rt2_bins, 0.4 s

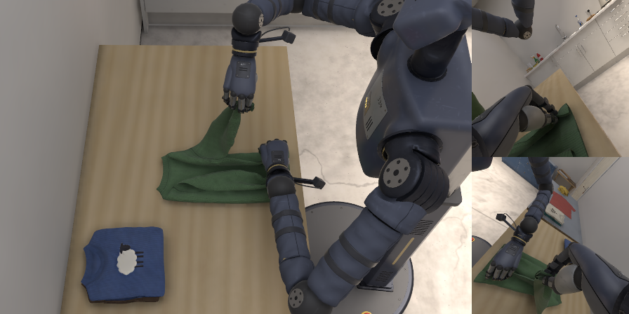R 411 -69 250, 0 0 -100, 1 100 0, 0, tips 14 37 125, 19 53 126, 6 51 127, -13 47 122, -28 49 109. L 308 -72 30, 6 -45 -89, -10 88 -46, 0, tips 16 -44 125, 22 -57 127, 2 -47 126, -13 -47 121, -28 -49 109. Base. Camera 407 781 1327, 1 -54 -84, -100 -9 4

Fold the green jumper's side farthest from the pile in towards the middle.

0 129 96 125 128 128 156 255 128 128 128 128 128 128 128 128 128 128 128 128 128 128 128 128 126 129 129 129 128 255 128 128 128 128 128 128 128 128 128 128 128 128 128 128 128 128 128 128
